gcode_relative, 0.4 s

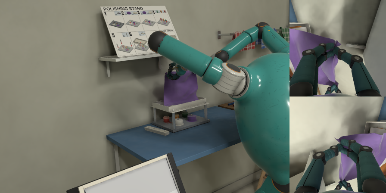R 599 -59 341, 95 1 -30, -30 -1 -95, 0, tips 0 5 143, 12 15 146, -12 12 145. L 598 130 338, 95 0 -31, 31 -2 95, 0, tips 0 -4 143, 12 -17 146, -12 -16 146. Base. Camera -725 1092 558, 84 -50 -21, -52 -85 -7

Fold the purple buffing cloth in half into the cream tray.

T1 G91 G1 X19.5 Y2.8 Z-17.3 A0.0 B3.6 C-0.1 S0.0
T2 G91 G1 X19.4 Y2.3 Z-18.2 A-0.1 B3.8 C0.1 S0.0
